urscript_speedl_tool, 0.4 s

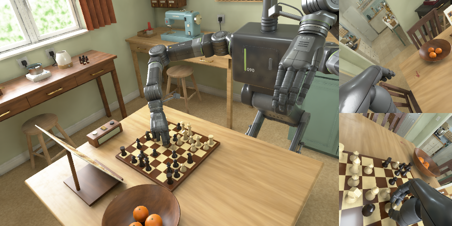R -101 701 893, 0 100 0, 15 0 -99, 12, tips 15 33 125, 24 60 125, 6 61 125, -10 40 66, -22 39 59. L 254 316 542, 0 100 0, 67 0 75, 96, tips 15 12 123, 21 -106 124, 4 -106 125, -13 -107 122, -28 -104 102. Base. Camera 1496, -6 53 85, 99 12 0

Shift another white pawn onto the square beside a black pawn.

speedl(in_tool([0.001, 0.001, -0.047, 0.00, 0.00, 0.00]), a=5) # right
rq_move(255) # right
set_thumb([0.004, 0.016, -0.007]) # right
set_index([-0.002, -0.009, -0.006]) # right
set_middle([-0.001, -0.012, -0.004]) # right
set_ring([0.000, 0.000, -0.012]) # right
set_little([0.003, 0.000, -0.010]) # right
speedl(in_tool([0.000, 0.000, 0.000, 0.00, 0.00, 0.00]), a=5) # left
rq_move(0) # left
set_thumb([0.000, 0.000, 0.000]) # left
set_index([0.000, 0.000, 0.000]) # left
set_middle([0.000, 0.000, 0.000]) # left
set_ring([0.000, 0.000, 0.000]) # left
set_little([0.000, 0.000, 0.000]) # left
set_base([0.000, 0.000, 0.000])
